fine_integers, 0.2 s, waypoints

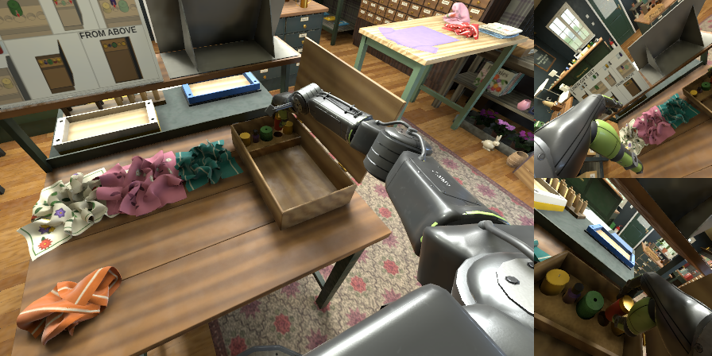R 739 -371 101, 27 -5 -96, 96 -1 27, 25, tips 15 26 124, 24 65 125, 6 67 125, -10 42 56, -22 42 51. L 553 64 558, 0 0 -100, -100 0 0, 96, tips 15 12 123, 21 -106 124, 4 -106 125, -13 -107 122, -28 -104 102. Base. Head -25 48. Camera 97 -21 607, 60 -29 -74, -42 -91 1
73935,-37138,10112,20747,20326,2250,2492,1497,2622,12394,2374,6534,12533,624,6692,12477,-972,4193,5607,-2200,4158,5076,55274,6412,55755,-22234,22182,-18,9600,1507,1197,12309,2110,-10566,12423,397,-10620,12530,-1254,-10689,12154,-2815,-10438,10222,0,0,0,-4359,8390

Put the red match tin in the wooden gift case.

73655,-36789,9044,20746,20329,2240,1048,1567,3696,12105,2289,5955,12361,614,6170,12312,-979,4209,5588,-2151,4117,5161,55312,6447,55738,-22226,22173,-13,9600,1507,1197,12309,2110,-10566,12423,397,-10620,12530,-1254,-10689,12154,-2815,-10438,10222,-5,0,1,-4331,8383
